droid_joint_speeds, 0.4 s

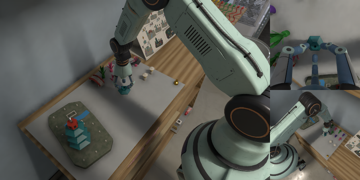R joints 11 52 94 2 30 -144, 520 -107 815, 0 0 -100, -65 76 0, 36, tips 0 -26 147, 22 13 147, -22 13 147. Torso joints 322. Base. Camera 73 374 1516, 40 -52 -75, -79 -61 0

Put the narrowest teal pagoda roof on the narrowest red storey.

[0.00, 0.10, -0.04, 0.00, -0.06, 0.00, 0.75, 0.000, 0.000, 0.000, 0.000, 0.000, 0.000, 0.000, 0.000, 0.000, 0.000, 0.000, 0.000, 0.000]
